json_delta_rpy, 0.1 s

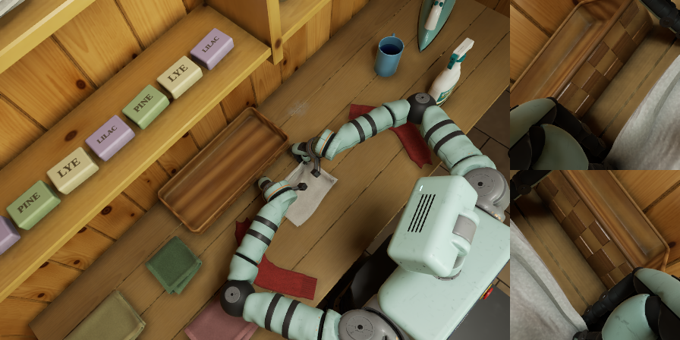R 562 -78 853, -6 -1 -100, 98 18 -6, 1, tips 13 27 104, 18 41 105, 4 39 105. L 559 76 854, -6 1 -100, -99 12 6, 1, tips 12 -24 105, 17 -38 104, 4 -37 105. Base. Camera 183 319 2059, 36 -20 -91, -70 -70 -12

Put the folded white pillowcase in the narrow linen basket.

{"right": {"position": {"x": 0.1, "y": 0.1, "z": 3.5}, "rotation": {"roll": 0.0, "pitch": -0.2, "yaw": 0.0}, "grip": 0.00}, "left": {"position": {"x": -0.1, "y": 0.2, "z": 3.3}, "rotation": {"roll": 0.1, "pitch": -0.4, "yaw": 0.0}, "grip": 0.01}}
